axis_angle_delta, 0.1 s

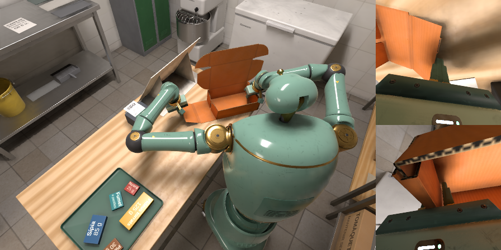R 550 -17 25, 36 6 -93, -28 96 -5, 19. L 418 391 28, 15 -23 -96, -24 94 -26, 0. Base. Camera -305 355 911, 59 0 -81, 0 -100 0

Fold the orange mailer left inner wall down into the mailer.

right position: 0.0 0.0 -0.5; rotation: 0.20 -0.96 -0.20 0.5; gripper: 1.9
left position: 0.3 -1.4 2.0; rotation: -0.96 -0.29 -0.07 6.8
base: 0.0 0.0 0.0
